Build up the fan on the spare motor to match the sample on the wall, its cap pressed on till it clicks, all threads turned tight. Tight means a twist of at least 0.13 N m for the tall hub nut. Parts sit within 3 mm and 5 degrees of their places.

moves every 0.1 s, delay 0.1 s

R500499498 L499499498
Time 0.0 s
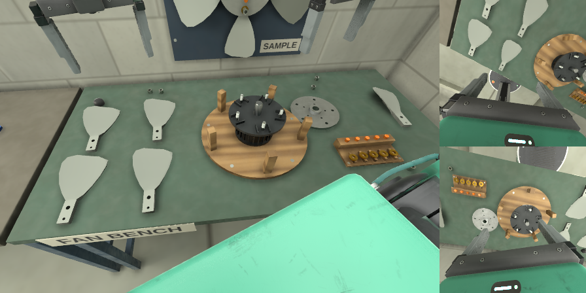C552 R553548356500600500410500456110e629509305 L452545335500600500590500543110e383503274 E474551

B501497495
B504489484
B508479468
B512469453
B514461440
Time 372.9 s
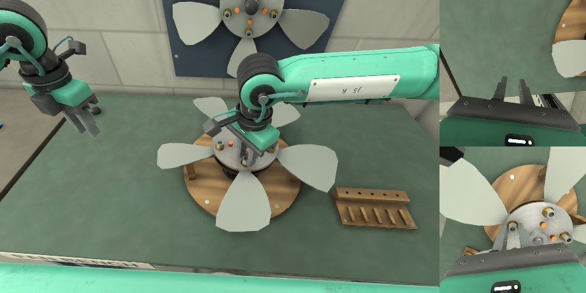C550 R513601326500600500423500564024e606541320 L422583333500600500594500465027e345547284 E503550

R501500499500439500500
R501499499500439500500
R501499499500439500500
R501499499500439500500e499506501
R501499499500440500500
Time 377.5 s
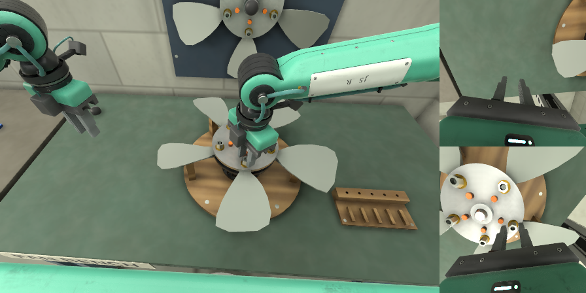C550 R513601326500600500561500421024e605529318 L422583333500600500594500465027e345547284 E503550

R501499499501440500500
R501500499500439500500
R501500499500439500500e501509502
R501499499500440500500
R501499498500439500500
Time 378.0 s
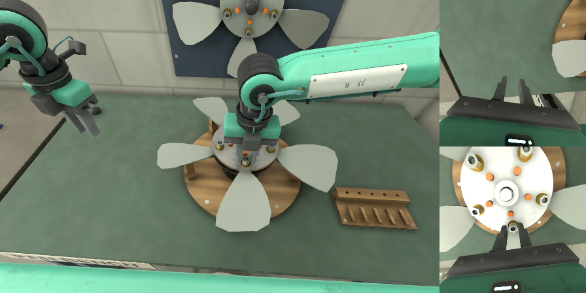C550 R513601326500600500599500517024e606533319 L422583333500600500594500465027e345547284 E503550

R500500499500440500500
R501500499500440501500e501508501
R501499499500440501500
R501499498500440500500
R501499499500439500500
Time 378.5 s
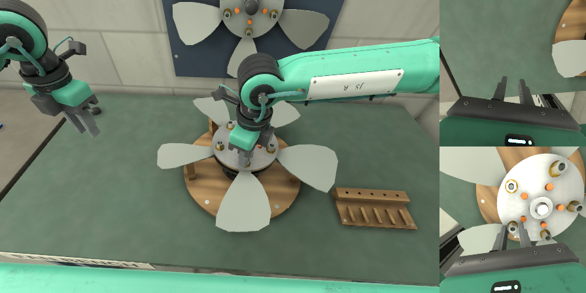C550 R513601326500600500532500595024e606538319 L422583333500600500594500465027e345547284 E503550

R501500499500439500500e502506501
R501500499500439501500
R501499499500439500500
R501499499500439500500e501506501
R501499499500439500500
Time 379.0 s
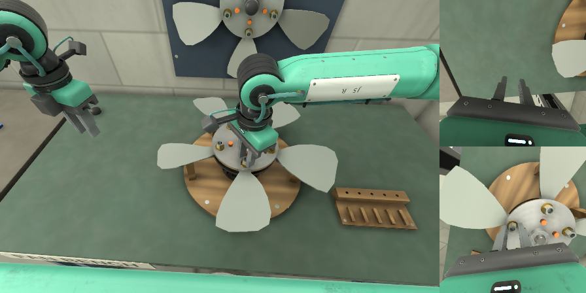C550 R513601326500600500430500572024e606541320 L422583333500600500594500465027e345547284 E503550

R501499499500439500500
R501500499500439500500
R501500499500439500500e500506501
R501499498500440501500
R501499499500439501500
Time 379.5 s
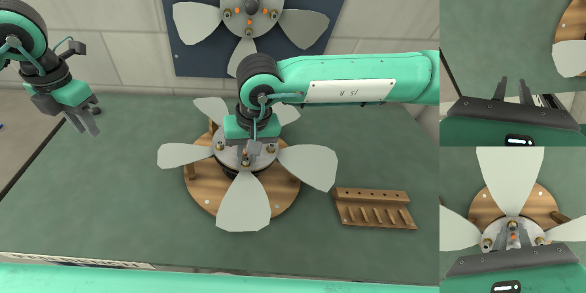C550 R513601326500600500404500471024e606544320 L422583333500600500594500465027e345547284 E503550

R501500499500440500500e499505501
R501499499501452500476
R501499499501476500500
R501500499500493500500
hold
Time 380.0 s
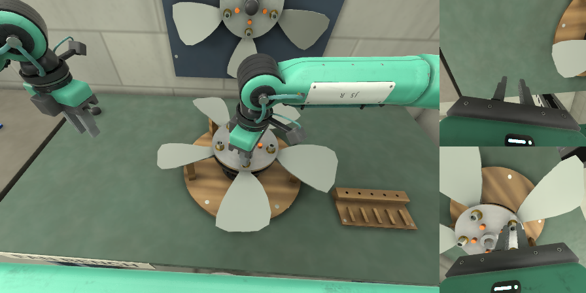C550 R513601326500600501451500413016e607546320 L422584333500600500594500465027e345547284 E503550

R501500499500514500500
R501500499500538500500
R501500499500555500500e498495500
R501499499500561500500
R501499499500561500500
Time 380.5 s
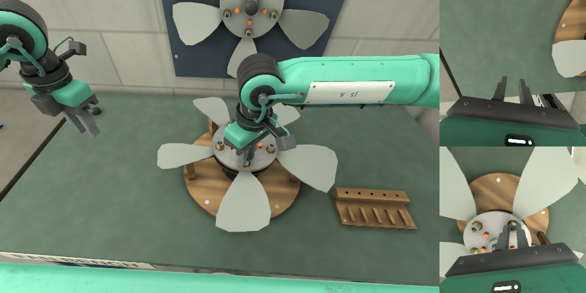C550 R513602326500600500412500453016e606545320 L422584333500600500594500465027e345547284 E503550

R501499499500562500500e500494499
R501499499500563500500
R500499499500562500500
R500499499500562500500e499495500
R500499499500561500500
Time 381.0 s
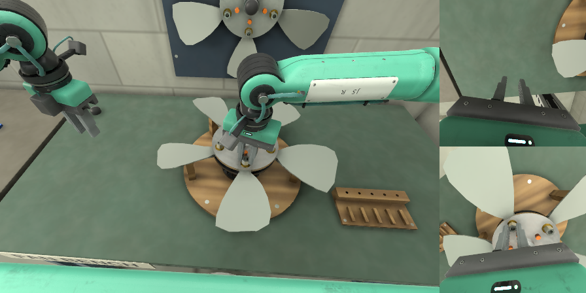C550 R513601326500600500418500558016e606542320 L422583333500600500594500465027e345547284 E503550

R500499499500562500500e500492499
R500499499500562500500
R500499499500562500500
R500499499500562500500e500492499
R500499499500562500500
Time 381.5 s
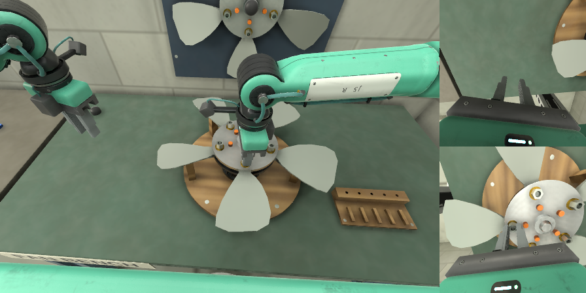C550 R513601326500600500516500599016e606538319 L422584333500600500594500465027e345547284 E503550

R500499499500562500500
R500499499500562500500
R500499499500562500500e500490498
R500498499500562500500
R500498499500562500500
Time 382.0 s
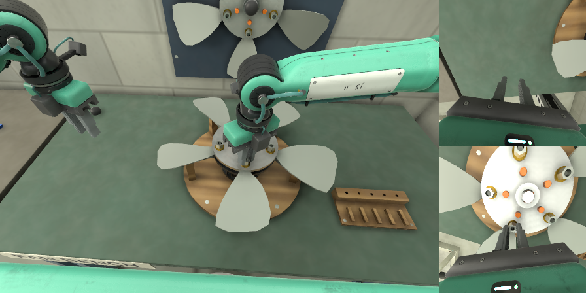C550 R513601326500600500596500529016e606533319 L422583333500600500594500465027e345547284 E503550

R500498499500562500500
R500498499500562500500
R500498499500555500500e497491499
R500498499500544500500
R501498499500532500500
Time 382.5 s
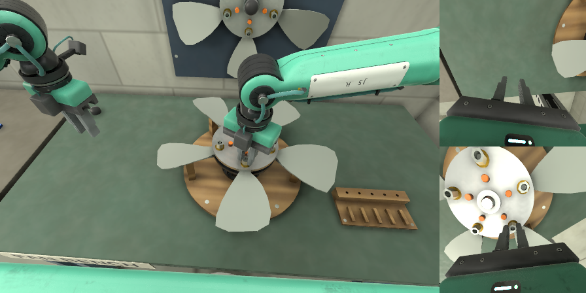C550 R513602326500600500573500432016e605529318 L422583333500600500594500465027e345547284 E503550

R501498499500524500500
R501498499500515500500
R501498499500507500500
hold
hold
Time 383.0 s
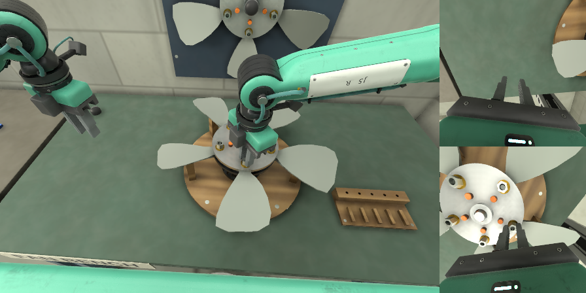C550 R513602326500600500551500414016e605528318 L422584333500600500594500465027e345547284 E503550

R501498499500502500510 L490507515500493500503
R501497499 L478515531500486500506
R500490500 L472519540500482500500
R504483499 L472519540501482500503
R524482496 L473518540501482501500
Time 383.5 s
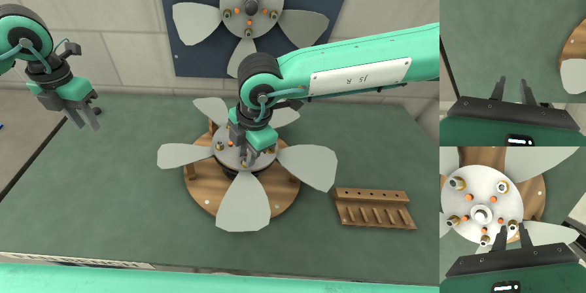C550 R513599326500600500549500413026e605526317 L414590346501600499599499483036e345550284 E503550

R545487493e541497473 L473518539501482501503
R557491492e552500464 L475517539501482501500
R559492491 L473518540501482500503
R557492492 L472518540501482500500e509503516
R556492492500499500500 L471519540501482501503e510502517
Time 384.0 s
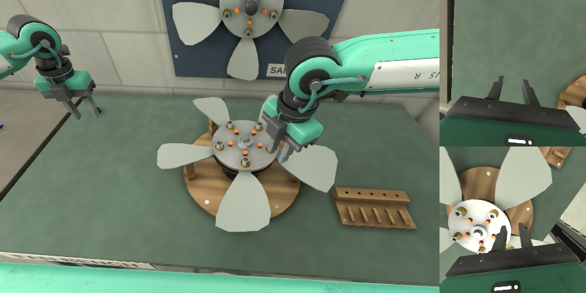C550 R537593323500600500549500413026e629527298 L399600367501600500599499515042e348553290 E503550

R557491492 L472518540501482501500e513501521
R557492492 L473518540501482501503e515506524
R557492493 L473517540501482500500e517505524
R557491493 L472519540501482500503e519506527
R557492492 L472518540501482501500
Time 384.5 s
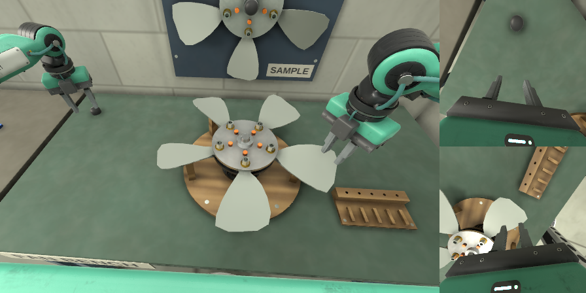C550 R566589320500600500549501413026e650535270 L385609388501600499589500546051e355554301 E503550

R556492493 L472518539501482501504
R557492493 L472518540501482501500
R557491493 L474518538501483501500
R557491493 L484515524501490501500
R553492494500500500500 L494511509501496501500
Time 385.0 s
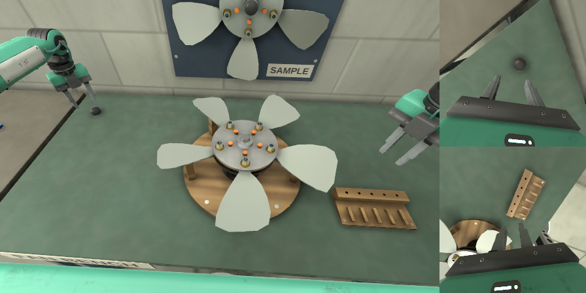C550 R595585316500600500549500413026e658547245 L371619408501600499571500570055e369559316 E503550

R534495495 L499506500
R512497497 L499503499
R501499500 L499502500
hold
hold
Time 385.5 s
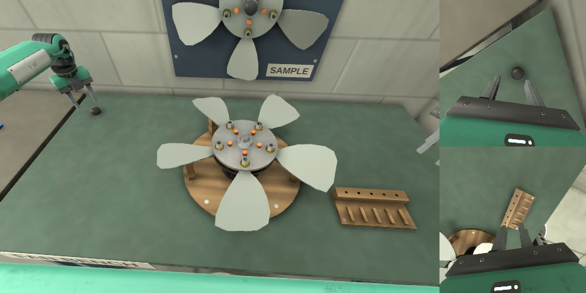C550 R607583315500600500549500413026e659550239 L371622410500600500570500571055e370560316 E503550

hold
hold
hold
R499499499
R498500500
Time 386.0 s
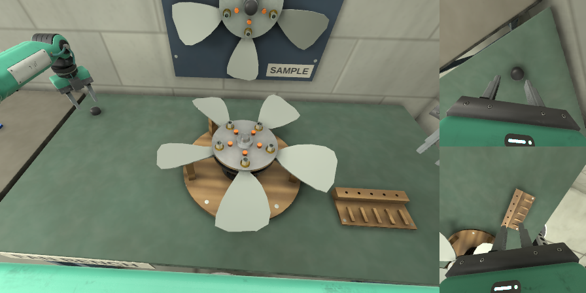C550 R607583315500600500549500413026e659550239 L371622410500600500570500571055e370560316 E503550

hold
hold
hold
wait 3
L503513503
L505526507
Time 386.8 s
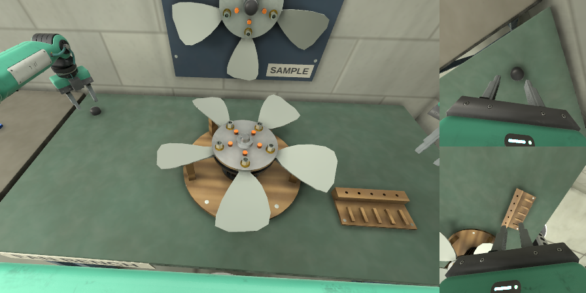C550 R607583315500600500549500413026e659550240 L371624410500600500570500571055e371561317 E503550

L505530506
L502522502
L500511499
L499504498
R500499498
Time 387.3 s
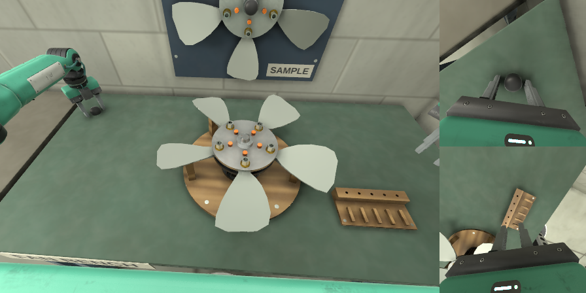C550 R607583315500600500549500413026e659550239 L372634412500600500570500571055e375566319 E503550

hold
L500499499500500500460
L500499499500500500460
L500499499500500500460
L500499499500500500490
